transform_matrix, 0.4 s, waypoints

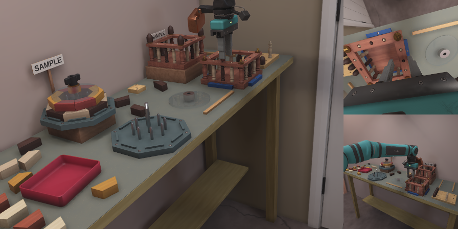R 748 46 976, 0 -1 -100, -29 96 0, 37. Camera -127 950 1324, 73 -54 -41, -63 -77 -9
matrix: -0.958 -0.287 -0.002 0.748 -0.287 0.958 -0.005 0.046 0.004 -0.004 -1.000 0.976; gripper: 0.037

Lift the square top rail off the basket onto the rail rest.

matrix: -0.957 -0.290 -0.002 0.747 -0.290 0.957 -0.002 0.053 0.002 -0.002 -1.000 0.947
